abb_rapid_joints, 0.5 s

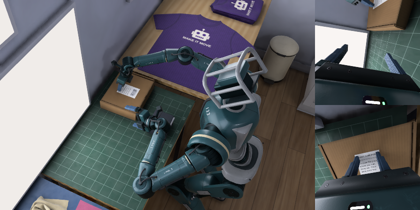R joints 98 3 -121 42 -69 66 31, 662 -82 87, 23 0 -97, 8 -100 2, 49. L joints 57 49 -70 138 10 -80 -18, 477 131 167, 89 -15 -42, -42 7 -91, 110. Torso joints 265. Base. Camera -16 1007 1579, 23 -56 -79, -89 -45 6
T_ROB_R: MoveAbsJ [98.1,3.0,-120.9,41.7,-68.9,65.9,31.0], vmax, fine, tool0;
T_ROB_R: g_MoveTo 48.7;
T_ROB_L: MoveAbsJ [56.8,49.4,-69.6,137.7,9.8,-80.1,-17.9], vmax, fine, tool0;
T_ROB_L: g_MoveTo 110.0;
Set_torso [265.1];
Set_base [0.0,0.0,0.0];

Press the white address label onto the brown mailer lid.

T_ROB_R: MoveAbsJ [105.0,8.5,-120.8,53.9,-69.3,66.9,36.3], vmax, fine, tool0;
T_ROB_R: g_MoveTo 68.2;
T_ROB_L: MoveAbsJ [56.8,49.4,-69.6,137.8,9.7,-80.1,-17.9], vmax, fine, tool0;
Set_base [-0.1,0.0,0.0];
